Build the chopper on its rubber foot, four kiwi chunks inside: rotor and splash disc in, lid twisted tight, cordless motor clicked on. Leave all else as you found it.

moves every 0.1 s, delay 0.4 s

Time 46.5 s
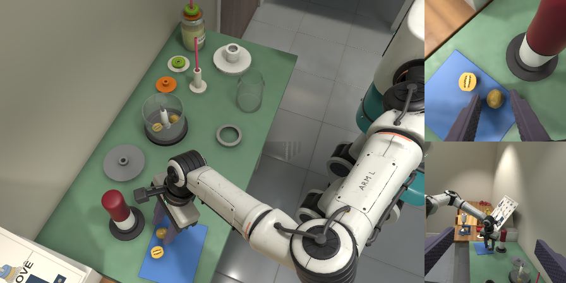C559 R568607456442513419419501558128e639666504 L465721316472594483448500585046e535630280

hold
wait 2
L500500500500500500496
hold
L500500500500500500496
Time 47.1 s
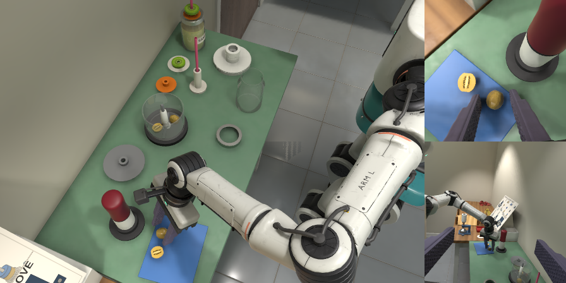C559 R568607456442513419419501558128e639666504 L465721316471594483448500585042e535630280

hold
L500500500500500500496
hold
L500500500500500500496
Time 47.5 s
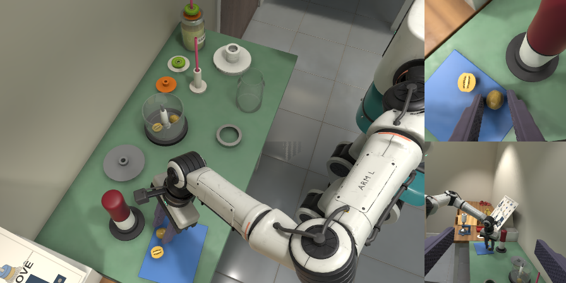C559 R568607456442513419419501558128e639666504 L465721316471594483448500585034e535630280

hold
L500500500500500500496
hold
L500499500500500500496
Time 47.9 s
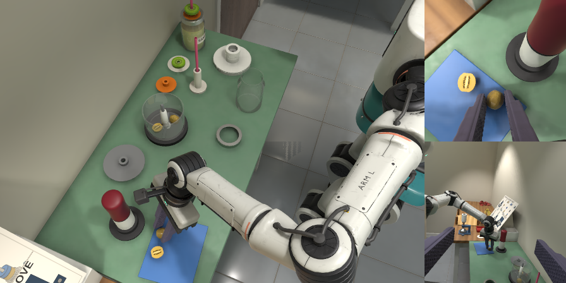C559 R568607456442512419419501558128e639666504 L465721316471594483448500585026e535630280

L500491502500502500500
L499482505500504500506
L499478514500509499500
L498477524499514498500
L497479532499516498500
L496480536500517498500
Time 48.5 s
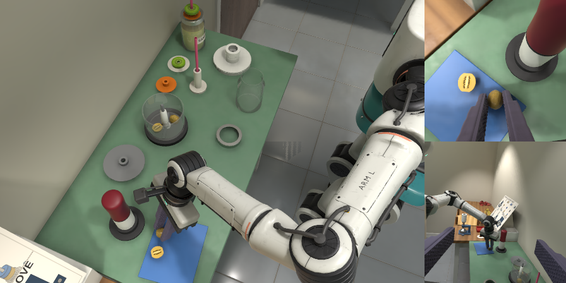C559 R568607456442513419419501558128e639666504 L465718317471594483450500586024e536629279

L496482537500518497500
L496483538500518497500
L496485538500518498500
L497485539500518498500
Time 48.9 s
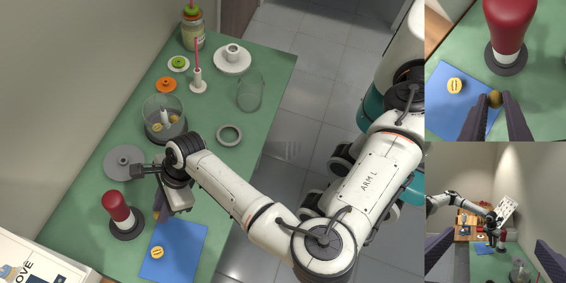C559 R568607456442512419419501558128e639666504 L464709328470595489469502595024e533630282

L497486538500517498500
L497486539500517498500
L497488539500518498500e482500524
L497488539499518498500
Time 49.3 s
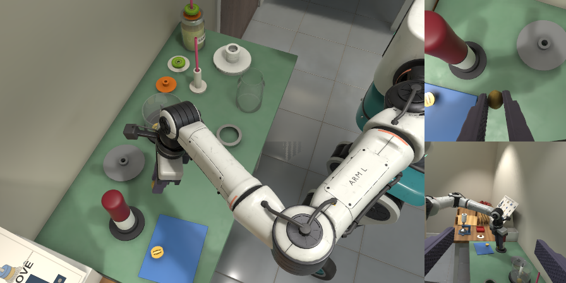C559 R568607456442513419419501558128e639666504 L462701345472596496496503600024e526633289

L497489540500517498500
L497490540500517498500
L497491540500518498500
L498492540500518499500
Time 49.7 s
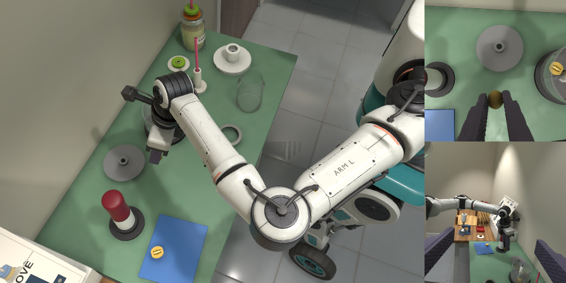C559 R568607456442513419419501558128e639666504 L461696361475597503523503597024e519633299

L497493540500517499500
L497496540500517498500
L497501539500517498500
L498505536500516499500
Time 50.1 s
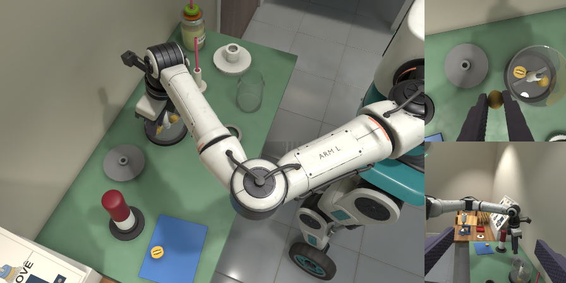C559 R568607456442513419419501558128e639666504 L460691379480598508548502588024e512634312

L499511525500513499500
L499514514500510499500
L499511505
L500504502500502500500
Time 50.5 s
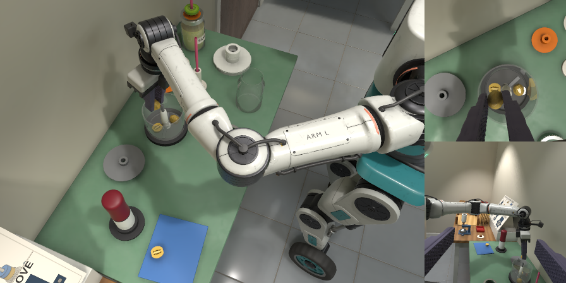C559 R568607456442513419419501558128e639666504 L459690396486598512569501572024e508635327

hold
hold
L500510499500499500500
L500521499
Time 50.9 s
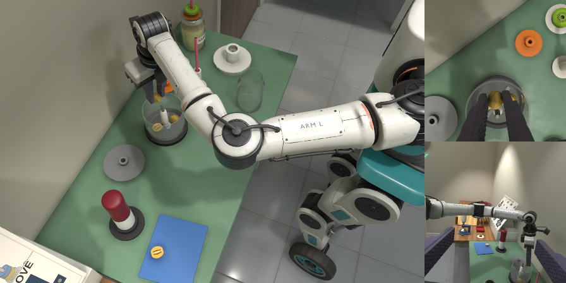C559 R568607456442513419419501558128e639666504 L458695402489598513577500564024e507636331

L499529499
L499531500
L500532500
L501529500
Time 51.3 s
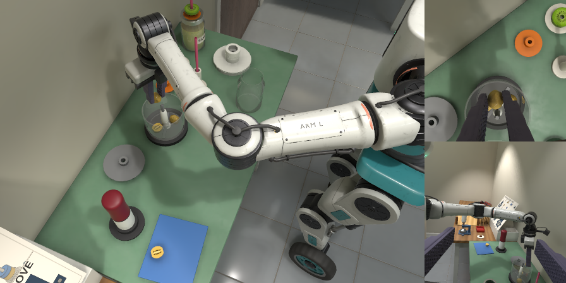C559 R568607456442512419419501558128e639666504 L459698402489599513577500564024e508638331

L500523500
L500517500
L500509500
hold
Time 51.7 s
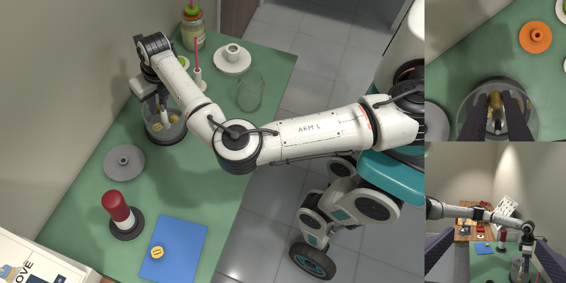C559 R568607456442513419419501558128e639666504 L458711402489599513577500564024e509643331

hold
hold
hold
L500500500500500500515
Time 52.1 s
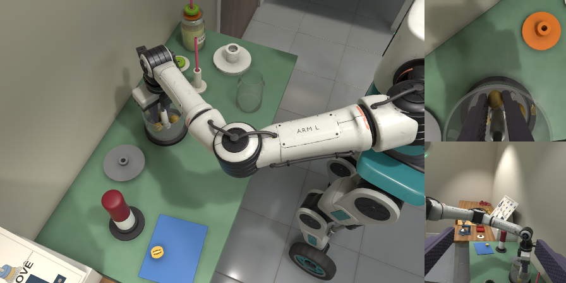C559 R568607456442513419419501558128e639666504 L458718402489598513577500564024e509645332

L500500500500500500507
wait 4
L500492500
L500479500
L500464500
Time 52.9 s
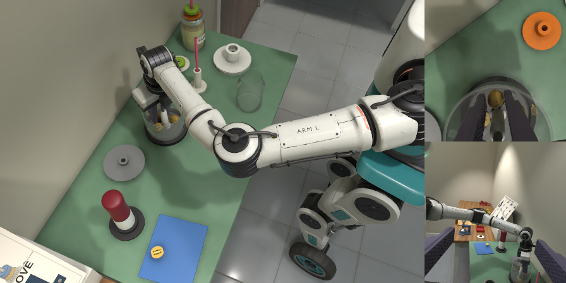C559 R568607456442513419419501558128e639666504 L458718402489598513577500564031e509645331

L500454500
L500450495500498500500
L501451486501494501500
L503458474501492501500
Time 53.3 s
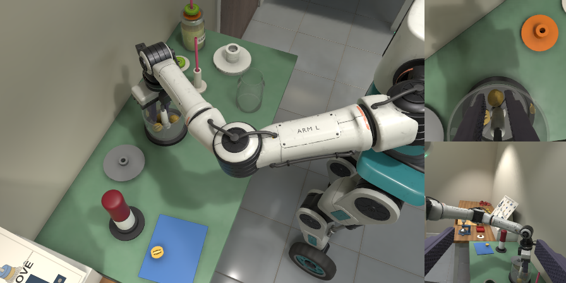C559 R568607456442513419419501558128e639666504 L458711402489598513577500564031e508642331

L504468462501491502500
L505479453501491502500
L507488448501491501500
L507495447501491501500
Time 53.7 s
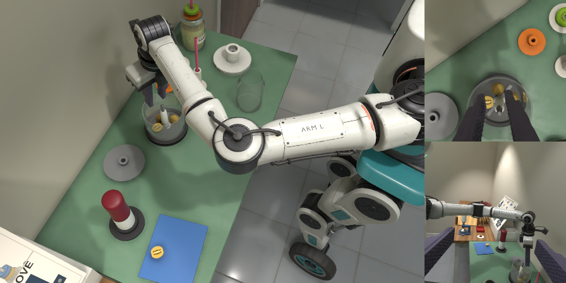C559 R568607456442512419419501558128e639666504 L459690398486598514573501568031e508634324

L506499446501491501500
L506502446501491501500
L507505446501491501500
L507507447501491502500
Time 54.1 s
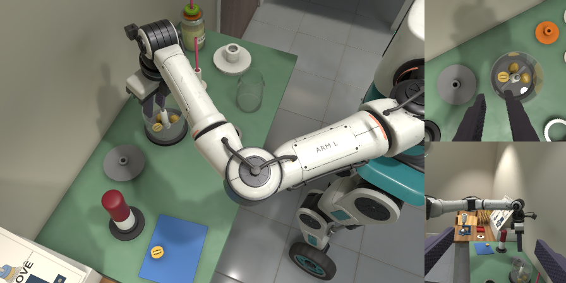C559 R568607456442512419419501558128e639666504 L461682377481597513563501577031e516632304

L507509447501491502500
L507511447501491502500
L506512447501491502500
L506513448501491501500e535492476
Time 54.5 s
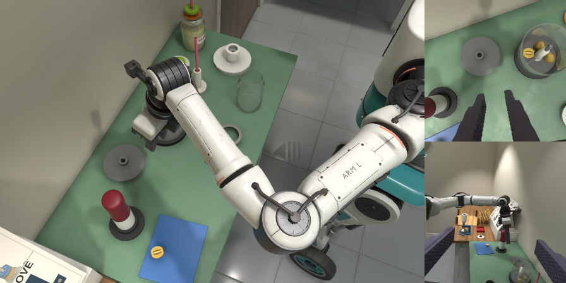C559 R568607456442512419419501558128e639666504 L464683353477596512552501585031e529629286

L506515449502491501500
L506517450502491502500
L507520450501491502500
L505521458500492502500
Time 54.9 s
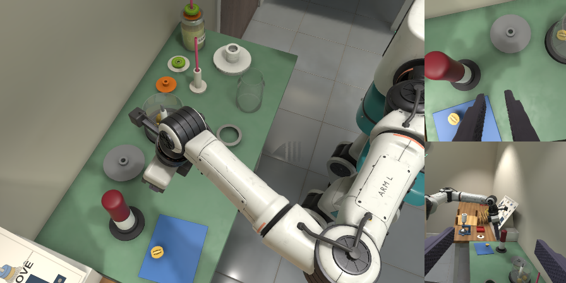C559 R568607456442512419419501558128e639666504 L467688330472595511540501592031e545624273

L503521469500494501500
L502516482500496501500
L501507492
hold
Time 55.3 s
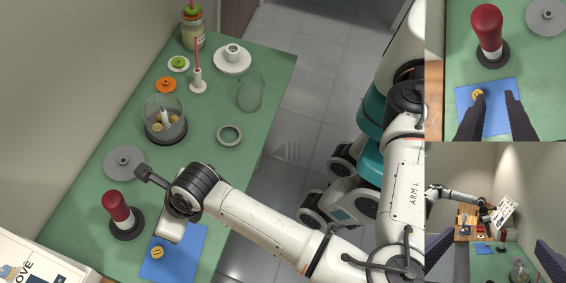C559 R568607456442512419419501558128e639666504 L470696308468594509527500596031e558621268

L500500500
hold
L498505501500500500515
L495514502
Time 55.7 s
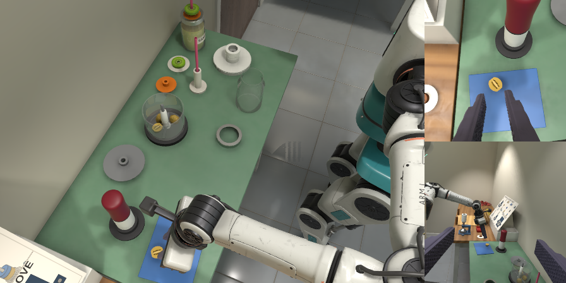C559 R568607456442512419419501558128e639666504 L470701302466594508522500598031e560620267

L491522503
L489528503
L489530503
L490527503
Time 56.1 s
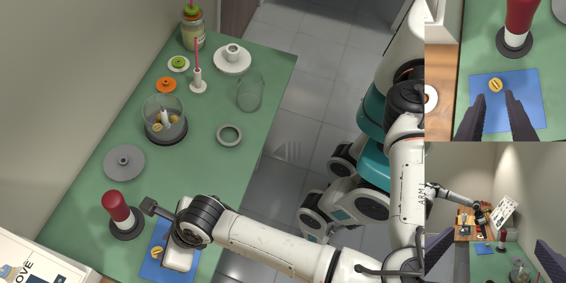C559 R568607456442512419419501558128e639666504 L469704302467594508522500598043e558621267

L491521502
L494516501
L497510501
L499504500
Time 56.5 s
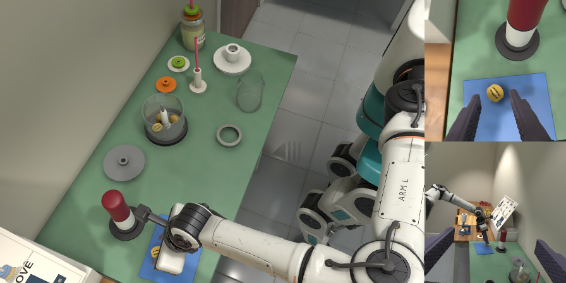C559 R568607456442513419419501558128e639666504 L464716303467594508522500598046e550623271

hold
L500500500
hold
L500500500500500500496
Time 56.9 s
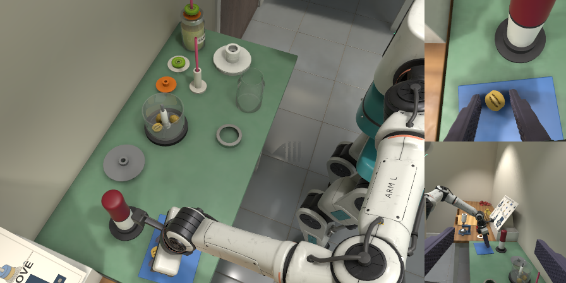C559 R568607456442513419419501558128e639666504 L463721304467594508522500598046e547624272

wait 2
L500500500500500500496
hold
L500500500500500500496
hold
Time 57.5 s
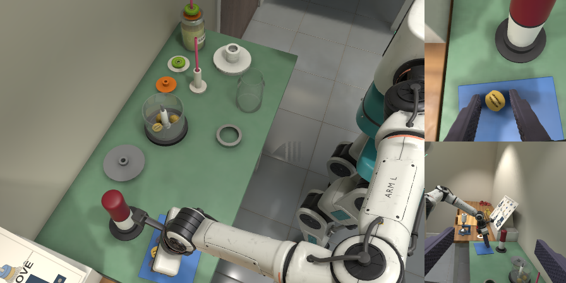C559 R568607456442513419419501558128e639666504 L463721304466594508522500598042e547624272

L500500500500500500496
hold
L500500500500500500496
hold
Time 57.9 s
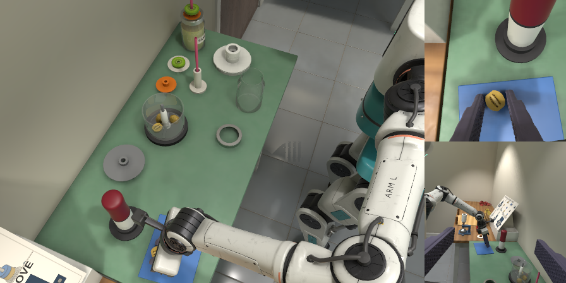C559 R568607456442512419419501558128e639666504 L463721304466594508522500598035e547624272

L500500500500500500496
hold
L500500500500500500496
L500495501
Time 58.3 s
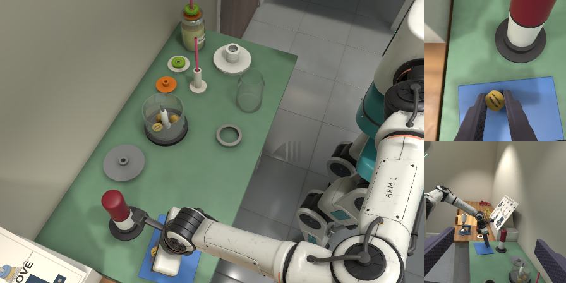C559 R568607456442512419419501558128e639666504 L463721304466594508522500598028e547624272

L500485503500501499506
L501478512499504497500
L502477526497507496500
L502478538496509495500
L502480543496509494500
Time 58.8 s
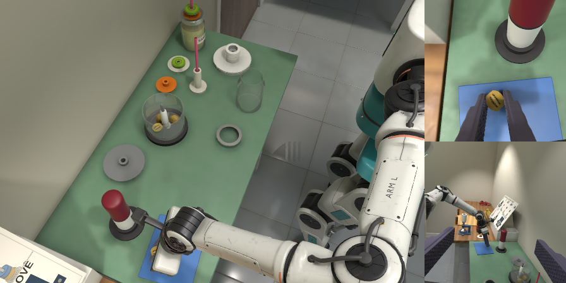C559 R568607456442513419419501558128e639666504 L463718304467594508523500597026e548624272

L503482546496510493500
L503483547496510493500
L502484547496510493500
L502485548497510494500
